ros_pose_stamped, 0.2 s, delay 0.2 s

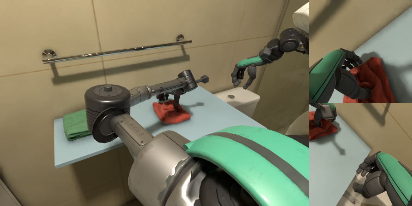R 436 -278 141, 0 -1 -100, 98 19 -1, 24, tips 15 27 124, 21 66 125, 4 66 126, -13 67 122, -28 69 110. L 591 -29 31, 17 0 -99, -99 1 -17, 68, tips 15 -5 125, 21 -88 125, 4 -88 125, -13 -89 121, -28 -91 109. Base. Camera 7 336 467, 76 -37 -54, -44 -90 0
right_pose: {position: {x: 0.4362, y: -0.2785, z: 0.1409}, orientation: {x: 0.635, y: 0.772, z: -0.007, w: 0.003}}
right_gripper: {position: 0.0238}
right_thumb: {thumb_x: 0.0153, thumb_y: 0.0272, thumb_z: 0.1241}
right_index: {index_x: 0.0207, index_y: 0.0658, index_z: 0.1251}
right_middle: {middle_x: 0.0039, middle_y: 0.0663, middle_z: 0.1255}
right_ring: {ring_x: -0.0126, ring_y: 0.0669, ring_z: 0.1218}
right_little: {little_x: -0.0278, little_y: 0.0687, little_z: 0.1095}
left_pose: {position: {x: 0.5909, y: -0.0293, z: 0.0308}, orientation: {x: -0.702, y: 0.707, z: -0.060, w: 0.060}}
left_gripper: {position: 0.0685}
left_thumb: {thumb_x: 0.0150, thumb_y: -0.0045, thumb_z: 0.1248}
left_index: {index_x: 0.0213, index_y: -0.0880, index_z: 0.1254}
left_middle: {middle_x: 0.0041, middle_y: -0.0880, middle_z: 0.1252}
left_ring: {ring_x: -0.0127, ring_y: -0.0886, ring_z: 0.1215}
left_little: {little_x: -0.0280, little_y: -0.0908, little_z: 0.1086}
base: {forward: 0.0000, left: 0.0000, turn_left: 0.000}

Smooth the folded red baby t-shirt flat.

right_pose: {position: {x: 0.4364, y: -0.2785, z: 0.1405}, orientation: {x: 0.635, y: 0.772, z: -0.007, w: 0.002}}
right_gripper: {position: 0.0241}
right_thumb: {thumb_x: 0.0154, thumb_y: 0.0275, thumb_z: 0.1241}
right_index: {index_x: 0.0206, index_y: 0.0659, index_z: 0.1251}
right_ring: {ring_x: -0.0126, ring_y: 0.0663, ring_z: 0.1218}
right_little: {little_x: -0.0277, little_y: 0.0691, little_z: 0.1095}
left_pose: {position: {x: 0.5898, y: -0.0290, z: 0.0374}, orientation: {x: -0.702, y: 0.707, z: -0.062, w: 0.061}}
left_gripper: {position: 0.0648}
left_thumb: {thumb_x: 0.0150, thumb_y: -0.0082, thumb_z: 0.1243}
left_index: {index_x: 0.0213, index_y: -0.0859, index_z: 0.1253}
left_middle: {middle_x: 0.0041, middle_y: -0.0870, middle_z: 0.1252}
left_ring: {ring_x: -0.0127, ring_y: -0.0834, ring_z: 0.1215}
left_little: {little_x: -0.0279, little_y: -0.0856, little_z: 0.1087}
base: {forward: 0.0001, left: 0.0002, turn_left: 0.000}
